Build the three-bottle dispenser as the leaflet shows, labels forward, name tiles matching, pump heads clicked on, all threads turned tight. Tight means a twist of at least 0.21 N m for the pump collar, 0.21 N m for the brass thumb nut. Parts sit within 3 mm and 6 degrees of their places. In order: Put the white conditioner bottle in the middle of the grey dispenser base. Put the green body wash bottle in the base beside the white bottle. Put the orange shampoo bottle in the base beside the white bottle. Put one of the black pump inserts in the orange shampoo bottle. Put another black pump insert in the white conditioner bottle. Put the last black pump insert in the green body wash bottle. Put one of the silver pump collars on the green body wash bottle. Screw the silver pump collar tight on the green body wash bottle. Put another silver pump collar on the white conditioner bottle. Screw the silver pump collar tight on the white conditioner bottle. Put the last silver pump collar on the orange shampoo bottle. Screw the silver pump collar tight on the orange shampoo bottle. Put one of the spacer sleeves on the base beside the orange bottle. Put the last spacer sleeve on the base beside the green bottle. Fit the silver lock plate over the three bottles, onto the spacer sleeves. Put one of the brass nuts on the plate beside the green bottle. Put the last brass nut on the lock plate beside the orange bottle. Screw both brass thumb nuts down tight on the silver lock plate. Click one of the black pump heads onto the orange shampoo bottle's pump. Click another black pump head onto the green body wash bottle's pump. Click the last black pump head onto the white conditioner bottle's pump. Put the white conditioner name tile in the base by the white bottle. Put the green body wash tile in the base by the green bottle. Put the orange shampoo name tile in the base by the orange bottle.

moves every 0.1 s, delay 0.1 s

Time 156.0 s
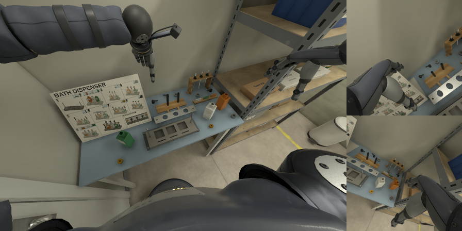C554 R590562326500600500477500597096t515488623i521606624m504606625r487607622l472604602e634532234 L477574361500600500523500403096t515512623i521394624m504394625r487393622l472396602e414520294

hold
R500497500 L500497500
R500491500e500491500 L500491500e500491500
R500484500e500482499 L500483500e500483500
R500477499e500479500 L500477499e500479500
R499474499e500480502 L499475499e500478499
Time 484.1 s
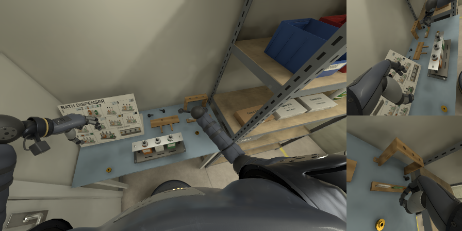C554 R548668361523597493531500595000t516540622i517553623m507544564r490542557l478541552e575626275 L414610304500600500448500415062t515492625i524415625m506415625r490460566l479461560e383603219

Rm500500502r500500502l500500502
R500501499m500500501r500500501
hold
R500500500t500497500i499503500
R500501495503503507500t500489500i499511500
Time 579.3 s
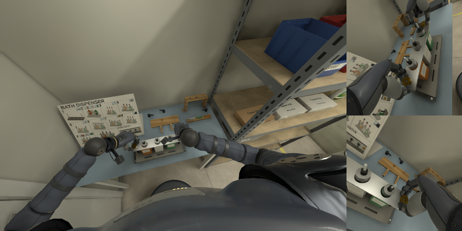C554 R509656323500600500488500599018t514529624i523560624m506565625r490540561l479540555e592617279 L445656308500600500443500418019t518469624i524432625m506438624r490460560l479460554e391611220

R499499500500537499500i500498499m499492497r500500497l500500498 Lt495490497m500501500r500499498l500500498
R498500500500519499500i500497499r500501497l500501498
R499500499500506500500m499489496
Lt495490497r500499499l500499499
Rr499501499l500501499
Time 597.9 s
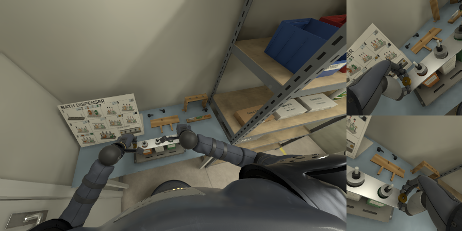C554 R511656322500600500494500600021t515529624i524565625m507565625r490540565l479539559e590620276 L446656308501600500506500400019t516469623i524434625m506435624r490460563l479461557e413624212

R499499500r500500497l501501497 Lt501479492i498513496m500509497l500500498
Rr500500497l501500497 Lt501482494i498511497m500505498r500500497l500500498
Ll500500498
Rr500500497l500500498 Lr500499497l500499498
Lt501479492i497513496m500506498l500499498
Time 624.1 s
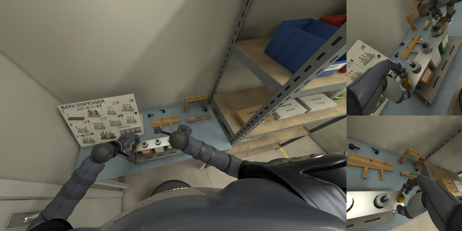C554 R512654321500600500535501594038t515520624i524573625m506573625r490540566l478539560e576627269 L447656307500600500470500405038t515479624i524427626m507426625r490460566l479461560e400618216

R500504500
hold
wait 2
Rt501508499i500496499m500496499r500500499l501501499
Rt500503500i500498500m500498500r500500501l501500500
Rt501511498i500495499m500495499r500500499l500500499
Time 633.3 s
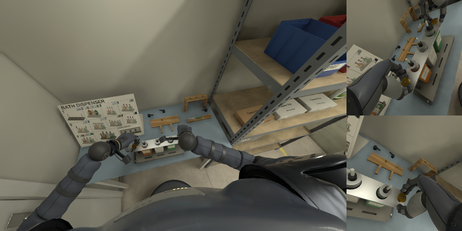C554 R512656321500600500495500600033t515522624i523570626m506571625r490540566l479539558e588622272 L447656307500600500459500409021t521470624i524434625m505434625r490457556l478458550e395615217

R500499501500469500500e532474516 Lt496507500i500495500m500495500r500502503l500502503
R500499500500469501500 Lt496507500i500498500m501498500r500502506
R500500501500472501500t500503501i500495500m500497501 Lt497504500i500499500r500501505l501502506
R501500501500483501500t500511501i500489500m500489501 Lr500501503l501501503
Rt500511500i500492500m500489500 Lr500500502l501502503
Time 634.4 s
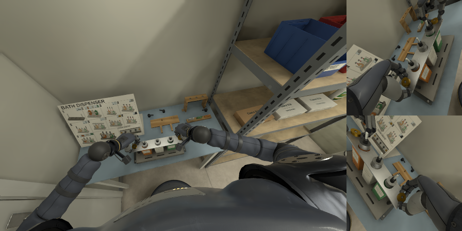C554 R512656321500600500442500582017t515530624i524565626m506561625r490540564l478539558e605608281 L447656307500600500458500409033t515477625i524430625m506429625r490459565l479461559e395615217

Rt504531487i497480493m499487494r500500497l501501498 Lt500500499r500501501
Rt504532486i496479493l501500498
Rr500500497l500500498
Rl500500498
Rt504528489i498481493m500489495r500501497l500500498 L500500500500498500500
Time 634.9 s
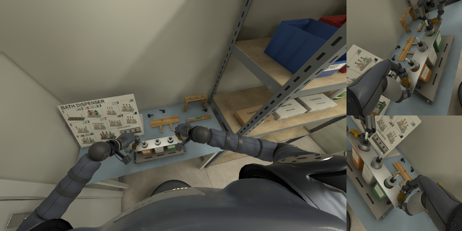C554 R512656321500600501442500582016t514531624i523565626m506560625r491540560l479540554e605608281 L447656307500600500458500409033t515477624i524430625m506429625r490460566l479461559e395615217

R499500499500504500500t504522492i498484494m500492496l500501498 L501500500500487500500t500500501
R499500499500509500500t504524491r499501498l500501498 L502499499500475500500
R500499499500511500500t504526490i497484494m500491496 L502499499500470500500
R500499499500512500500t505527489i497483494m500490495r499501499l500501499 L500500499500469500500
R500499499500512500500t507529488i497481493m500488494 L500500500500469500500
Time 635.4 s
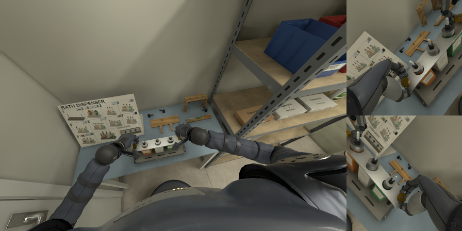C554 R512656321500600500453499588016t512531624i524564626m506561625r490541557l479541552e603610279 L447656307501600500494500400033t515477625i524430625m506429625r490460566l479461559e406622213

R500499499500512500500t508530487m499487494r500502499l500501499 L500500500500472501500
R500499499500512499500t509531487i497481493m499485493e490509497 L500499500500482501500
R500499499500512499500t510531487
R500499500500512500500
R500499499500512500500t513530487
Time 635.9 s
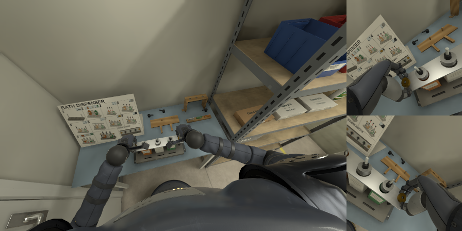C554 R512656321500600500474500596015t509532623i525563626m506562625r490543556l478542551e597615276 L447656307501600500527500404033t515477625i524430625m506429625r490460566l479461559e422628211

R500499499500512499500t514529488m499486493
R500499499500511499500t515528489i496484494m499486494 Lt500494500i500503501m500503501
R500499499500507500500 Lt500488500i500510501m500511501
Rt515526489i496482493m500491496 L500500499t500494499i500511500
Lt500494499i500507499m500503499
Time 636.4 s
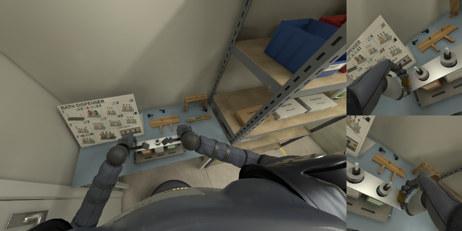C554 R512656321500600500490500600014t509532623i525563626m506559624r490543556l478542551e592620273 L447656307500600500527500404022t515471625i524434626m507434626r490460566l479461559e422628211

Rt516525490m500492497 Lt501491497m500504497
Rt516525490 Lt502478493i498510496m499510495r500500498l500499498
Rt516525490m500493497 Lt504467487i497516494m499516493r500500497l501500497
R498499499t516524491i495483494 Lt504466485i497518493m499518492
Lt505467486r500500497l501500497
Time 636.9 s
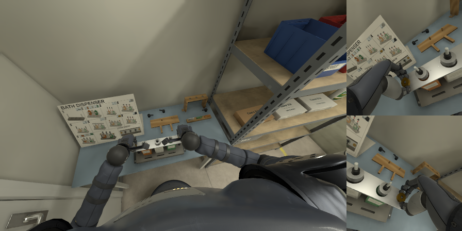C554 R512656321500600501490500600014t510532623i526563626m506559624r490543556l478542551e592620273 L447656307500600500527500404019t514469624i524436626m506435625r490460564l479461557e422628211

Rt517524491 Lr500500497
Rt516523491m500494497 Ll500500498
Rm500494498 Lr500500497l500500498
hold
R499500499500500500500
Lt506468486r500499498l500499498
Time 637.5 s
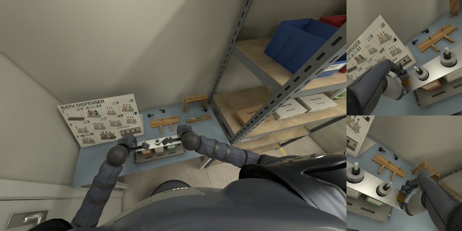C554 R512656321500600501490499599014t511532624i525564626m506559624r490543556l478542551e592620273 L447656307500600500527500404018t514469624i525436625m506435625r491460559l479461553e422628211

hold
hold
Rt513520493i496485495m499495498 L499500499500504500500r499499499l500499499
Rt506508498i498494498m500498499 L499500499500509500500
Rt500499500i500501500m500501500 L499500499500511500500
Rt500498500i500502500m501502500 L499500500500511500500i496518493r500499499l500499499
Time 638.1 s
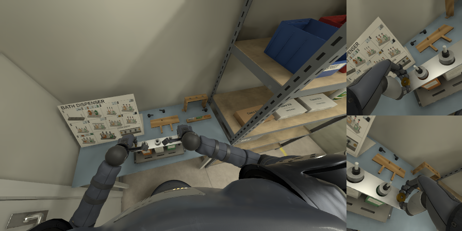C554 R512656321500600501489499599015t511532624i525564626m506559624r490543556l478542551e592619273 L447656307500600500520500402018t515469624i525436625m506435625r490459557l479459551e420627211

Rt501497500i500503500m500503500 L500499500500511500500t503471488i496517494m499515493
Rt501496500i500503500m500504500 L500499499500511500500t501477492i497513496m500511496r500499499
Rt503492500i499507499m500510500r500499504l500499503 L500500499500511499500r500499499
Rt504494500i499505499m500510500 L500500499500511499500
Rt503496501m500508501r500498507l501498506 L500500499500511500500t498475490i498516495m500513495
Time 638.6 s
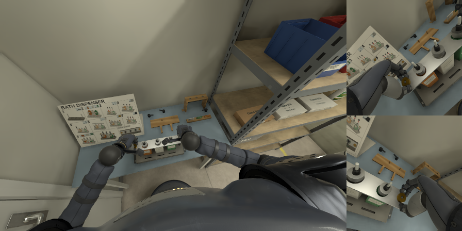C554 R512656321500600500490500600026t511526624i525569626m506565625r490543557l478542551e592620273 L447656307500600500499500400018t519468624i524435626m505436625r490458556l478458550e411624212

Rt502499501i499499500m500502501l500499503 L501500500500511500500t497472488i497518494m500514494
Rr500501503l500500503 L501500500500511500500t497469486i497520493m500515493
Rm500498500r500500502l500500502 L501500499500512500500t496469486
Rr500500502 L501500499500512500500t495469486
L501500499500511499500t493470486
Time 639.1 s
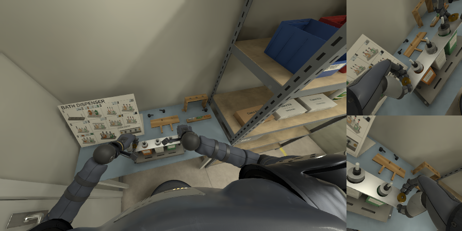C554 R512656321500600500490500600034t514522625i524571625m506571625r490542563l478540557e592620273 L447656307500600500478500402016t522467624i524436626m504438625r490457556l478458550e403620214

Rl501500501 L502500499500507499500
Rr500499501
Lt491470487
Rl500499501
Lt490470486i496520492
Lt489471487m502512494
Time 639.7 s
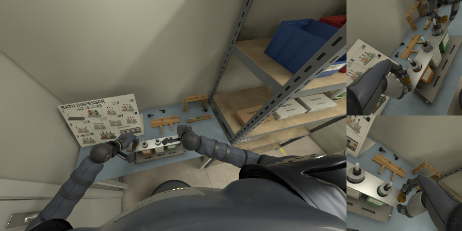C554 R513656321500600500490500600033t514522625i524571625m506571625r490540566l479539559e593620273 L447656307501600501469501405015t522467624i525435626m504438625r490457556l478458550e399617215

L501500500500500500500
R501499500 Lt488471487
hold
Li498517494
hold
hold
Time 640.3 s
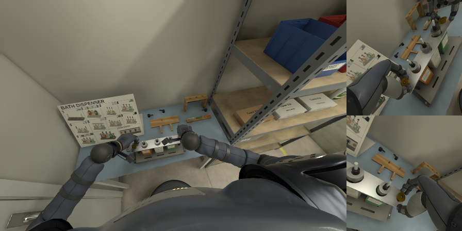C554 R512656321500600501490499600033t514522625i524571625m506571625r490540566l478539559e592620273 L447656307501600500470501405017t517468624i523438625m507435625r490457556l478458550e399618215

R497500498500494500500 Lt496476490i498512496m499513495
R496500497499487500500 Lt497491497i499505498m500505498
R497499499499484500500 Lt500501500i500499500m500499500
R498499500500485501500 Lt499502500i500498500m500498500
R499500500500491501500 Lt499503500i500497500m500497500
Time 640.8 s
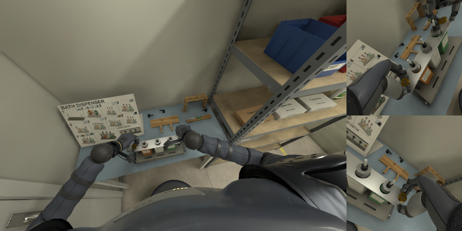C554 R511656320500600500474501597033t514522625i524571625m506571625r490540566l478539559e595617275 L447656307501600500469501405019t518469624i524436625m507434625r490457556l478458550e399618215

R500500500 Lt499504500i500497500m500496500
Lt498509500i500492500m500493500r500502503l500500503
Rt501505500i500496500m500496500 Lt497509500m500497500r500502506l500501503
Rt501512500i500488500m500489500 Lt497506500i500496500r500501505l501502506
Rt501509498i500497499m500496499 Lt498502500r500500503l500501503
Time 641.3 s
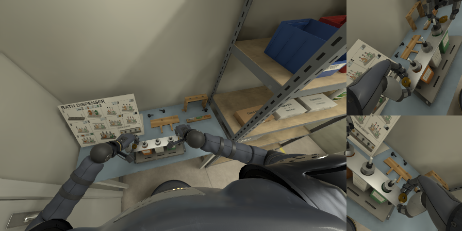C554 R511656320500600500467500594032t514523625i524570625m506570625r490540566l478539559e598615276 L447656307501600501469501405035t516478624i524428625m507427626r490459558l478459552e399618215

Rt500503500i500498500m500499500 Lt500499500i500501500r500500502l501502503
Rt500509497i499495498m500494497 Lr500500502l501501503
Rt502521493i498488497m500487495r500500497l501501498 Lr500500502l501501503
Rt503532487i497482495m499482493 Lr500500502
Rt503532486i498483494m499482492r500500497l501500497 Lr500500502l500500502
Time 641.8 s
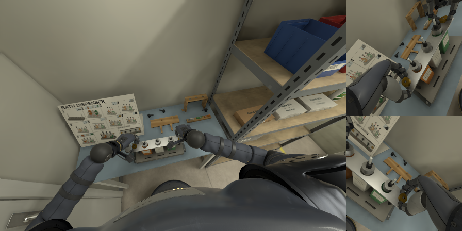C554 R511656320500600500467500594019t516530624i524564625m506566625r490540565l479539559e598615276 L447656307501600501469501405036t515479624i524428625m507428625r490459563l479461558e399618215

Rt501524491i498487496m499486495r500500497l501500498 Lr500500502
Rt501525491r500500497l500500498
Rt500523491i498488496m500487495r500500497l500500498
Rt501526489i498486495m500486493r500500497l500500498
Rt501529488i498485495m500484493l500501498
R501500499500501500500t501531486i498484494m500483492r500501497l500501498
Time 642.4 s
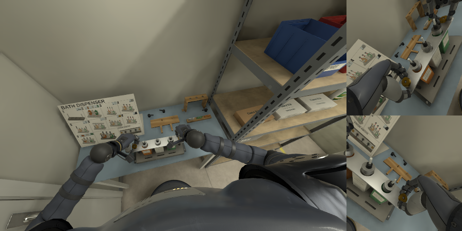C554 R511656320499600500467500594018t516531624i524563625m506565625r490540560l479540555e598615276 L447656307501600501469501405036t515479624i524428625m507428625r490459566l479461560e399618215

R501500499500505500500t501531487l500501498
R500500500500509500500l500501498
R500500500500511500500
R500500499500512500500t501528488i497487495m499485493r499501499l500501499
R501500500500512499500t501521492i497491497m499487495
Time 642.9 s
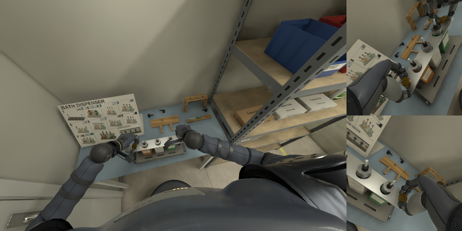C554 R511656320499600500478500598017t515531624i525562625m507565625r490541557l478541552e595618274 L447656307501600500469501405036t515479624i524428625m507429625r490459566l479461560e399618215

R501500500500512499500t503521492r500502499
R501500500500512500500t504524491i497489497m498484494e488506498
R502500500500512500500t506528489i498487496m498483493
R502500500500512499500t507530487i497486495m498481491
R503500500500512499500t508530487m498480491r499501500
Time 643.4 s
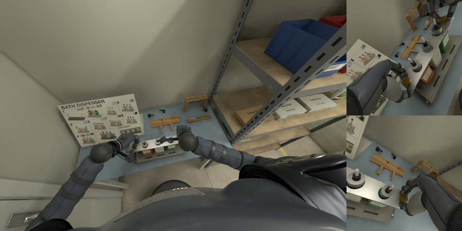C554 R511656320499600500500500600017t511532624i524561625m507566626r490543556l478542551e588622272 L447656307501600501469501405036t515479624i524428625m507429625r490459566l479461560e400618215

R503500500500512500500t509530487
R503500500500513500500t510530487i498488495 Lt499499500
R504500500500513499500 Lm499499500
R504500500500512499500
R504500499500508499500 Lm500499500
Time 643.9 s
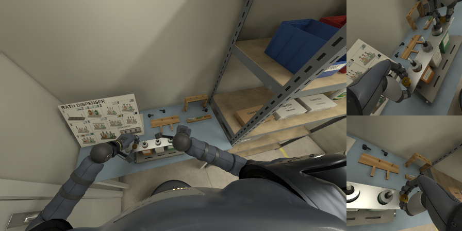C554 R511656321499600500522500598016t511532623i524559624m506567626r490543556l478542551e581626269 L447656307501600500469501405035t515478624i524428625m506428625r490459566l479461560e400618215

Rt512531487
hold
hold
R503500500499505500500t511532485i496486495m500479490
R502500501499510500500t511534484i496485494m500478489
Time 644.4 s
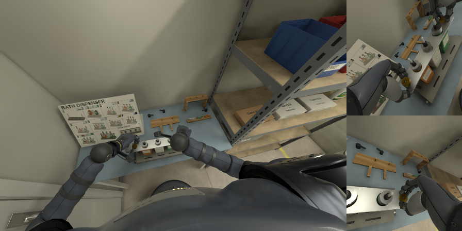C554 R511656320500600501528499596016t512532623i525561624m505566626r490543556l478542551e578627269 L447656307501600500469501405035t515478624i524428625m506428625r490459566l479461560e400618215

R502500501500511500500t512534483i496484493
R503500501501510500500m502479490
R503500501500507500500
hold
Lt501500500
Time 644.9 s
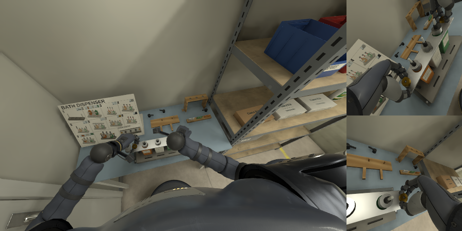C554 R511656321500600500542500591015t511533623i526560624m504565625r490543556l478542551e573628268 L447656308501600500469501405035t515478624i524428625m506428625r490459566l479461560e400618215

Rt514534483i495484494
R501500500500500500500
hold
Rt515534483i494483493
hold
Rt513530487i495484493m500481491
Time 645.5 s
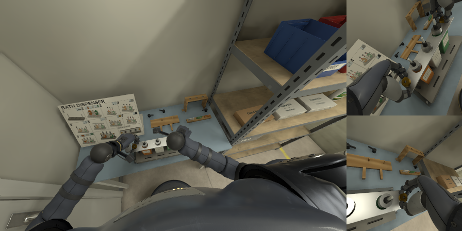C554 R511656320500600500541500591015t512533623i526561625m505566625r490543556l478542551e573628268 L447656307501600500469501405035t515478624i524428625m506428625r490459566l479461560e399618215

Rt506513496i498493498m500492497 Lt500501500
Rt500499500i501500500m501500500
Rt500498500i501502500m501502500
Rt501497500i501503500m500503500
Rt501497500i500504500m500504500 Lt499500500
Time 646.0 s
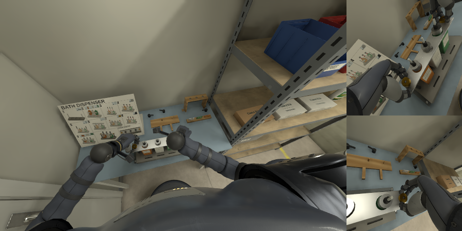C554 R511656321500600500542500591020t511530624i527563625m505567626r490543556l478542551e573628267 L447656307501600500469501405036t515478624i524428625m506428625r490459566l479461560e399618215

R500500500t502491500i500508500m500508500r500498503l501498502
Rt503492501i499509500m501505500r500499503l500499503
Rt503495501i497506500m501501500r500498506l501498506
Rr500500504l500500504
Ri498499500m501498500
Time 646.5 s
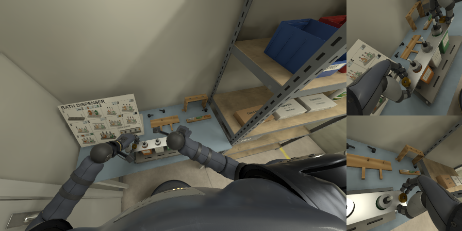C554 R511656321500600500542500591036t514521624i525573625m506573626r490541561l478540555e573628267 L447656307501600501469501405036t515478624i524428625m506428625r490459566l479461560e399618215

Rr500500502l500500502
Rr500500502
Rr500500502
Rr500500502l501500501
hold
R501500500500493499500r500499501
R502500500500482499500r500499501l500499501
R502499500500476500500
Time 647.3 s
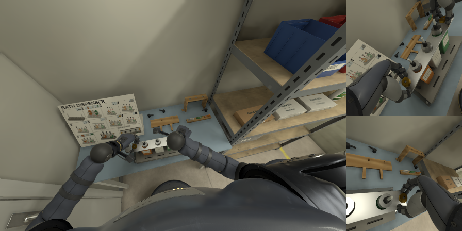C554 R511656321500600500538500592035t515522625i524571625m506572626r490541565l479540559e574628268 L447656307501600501469501405036t515478624i524428625m506428625r490459566l479461560e399618215

R502499500500475500500
R501500500500475500500e531485510 Lt501500500
R500500499500475501500
R501500500500475501500
R501500500500475500500t500503500i500498500m500497500
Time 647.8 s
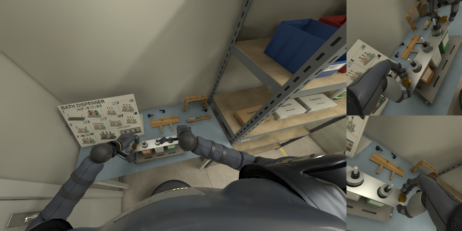C554 R511656320501600500492500600035t515522625i524571625m506572626r490540566l478539560e590621272 L446657307501600501469501405036t515478624i524428625m506428625r490459566l479461560e399618215

R501500500500483500500t500512500i500490500m500489500
Rt500513500i500489500m500487500
Rt500511500i500489500m500492500
Rt501504498i499497499m500497498
R500500499t503521492i498491497m499490495r500500498l501501498 Lt499500500
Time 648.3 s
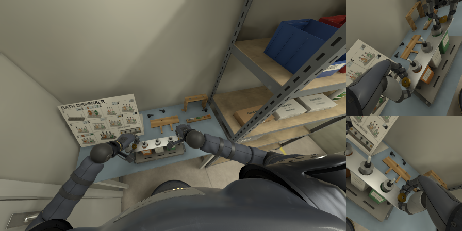C554 R512656321501600500468500595020t514529626i524565626m507564627r490540566l478539560e597616275 L446657307501600500469501405036t516478624i524428625m506428625r490459566l479461560e399618215

Rt505535484i497484493m499483491r500500497
Rt506541479i497479491m499479489l501501497
Ri497478491r500500497 Lm500501500
Rt507540479m498479489r500500497l500500498
Rl500500498
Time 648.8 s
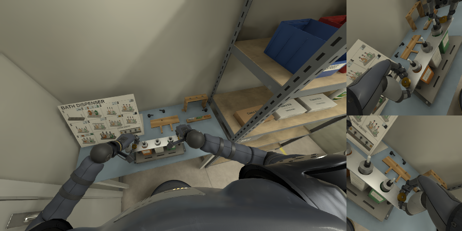C554 R512657321501600500468500595017t514532624i525564625m509563625r490540563l479540557e597616275 L446657307501600500469501405036t515478624i524428625m506428625r490459566l479461560e399618215

Rr500500497l500500498
R497499498500503500500
R496499497500508501500t508540479m495479490r500501497l500501498
R496499497500511501500
R496499497500511500500t510540479m494478489r500501498l500501498e487509497
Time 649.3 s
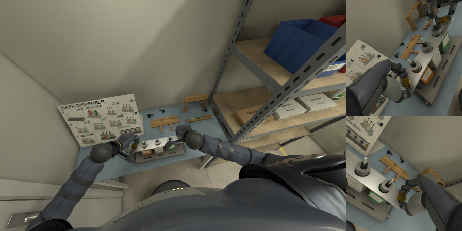C554 R512657320500600500476500597016t513532624i526563625m512563625r490541558l478541553e596617274 L446657307501600500469501405035t515478624i524428625m506429625r490459566l479461560e399618215

R496499498500511500500
R495499498500511500500t512539480i494480492r500501498l500501498
R496499498500512500500
R497499498500512500500t515538481i495482493r500501499
R497499498500512500500
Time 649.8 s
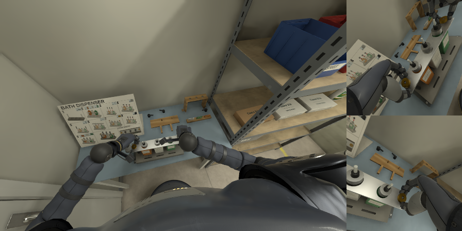C554 R511656320501600501498499600015t508532623i525562625m511564626r490542556l478542551e589622271 L446656307501600500469501405035t515478624i524428625m506429625r490459566l479461560e399618215

R497499498500511500500t518537481r500501500
R497499498499509501500t520537481i496483493
R497499498499507500500
R497499498500505500500t522537481m494476487
R497499498500504500500
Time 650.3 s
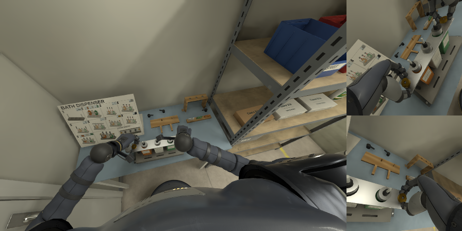C554 R511656320501600500513500599015t507533623i525562625m511564626r490543556l478542551e583625269 L446656307501600500469501405035t515478624i524428625m506429625r490459566l479461560e399618215

R497499499500505500500
R496499500500505501500t522538479i494478491m503488495
R496499500500507501500t521539478i494476490m504491497
R496498500500511500500e486504501 L498500500
R494499500500512500500i496473489m501487494
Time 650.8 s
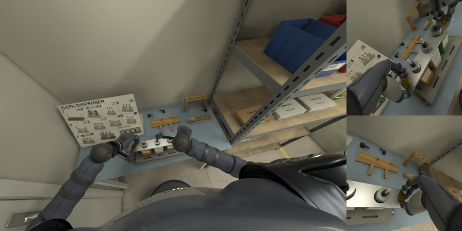C554 R512657320501600501523499597010t513536623i523567626m505556623r490543556l478542551e580626268 L446656307501600501469501405035t515478624i524428625m506429625r490459566l479461560e399618215

R493499499499511500500t514531482i497471489m500492495
R493499499499508500500t514527485i497472490m500496497
Rt514525487m501498499
Rt515524488i496473491m501499500
Rt515522489i495474491m501500500
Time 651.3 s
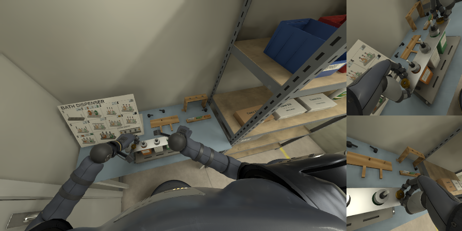C554 R512656320501600501537499593004t514540622i526570626m505548619r490543556l478542551e575628268 L446656307501600501469501405035t515478624i524428625m506429625r490459566l479461560e398617215

R498500500500500500500t514520491i495475492
Rm500500499
hold
hold
R499500500500500500500
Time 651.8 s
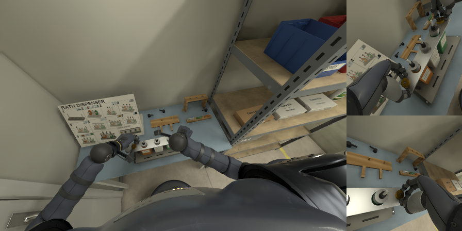C554 R512657321502600501536498593005t515539622i525570626m506549619r490543556l478542551e576628268 L446656307501600501469501405035t515478624i524428625m506429625r490459566l479461560e399617215

R499500500
Ri495474490
hold
Rt513520490i496475491
Rt505510496i500489497
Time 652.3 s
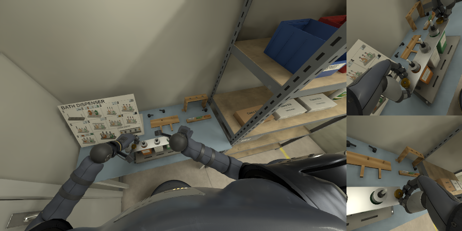C554 R513657320502600501537498593000t520542622i520565625m506548619r490543556l478542551e576628268 L446656307501600501469501405035t515478624i524428625m506429625r490459566l479461560e399617215

Rt495497501i502502501
Rt494495501i502506501m500502500
Rt496494501i502506501m500504501
Rt498493501i502505500m500505501
Rt499489501i502505499m501511502r500499502l500499501
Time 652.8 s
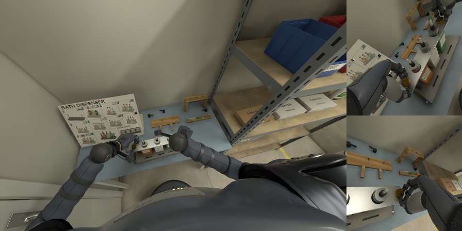C554 R513656320502600501537498593009t516538622i522573626m506551619r490543556l478542551e576628267 L446656307501600501469501405035t515478624i524428625m506429625r490459566l479461560e399617215

Rt499483502i502510499m501520504r500500504l500498504
Rt500485502i501509499m501519505r500499504l501497504
Rt500489501i500504500m500514504r500498506l501499505
Ri500497500r500498505
Ri500493500m499503501r500499505l500500503
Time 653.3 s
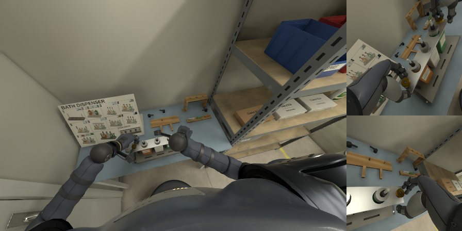C554 R512657320502600501536498593043t515519625i524583625m507573625r490541562l479539556e576628267 L446656307501600501469501405035t515478624i524428625m506429625r490459566l479461560e399617215

Ri500494500r500500502
Rm500501500r500500502l500500502
Rm500501500
hold
Rl501500501
hold
R498493501499500501500 L500494500t500501500i500499500m500499500
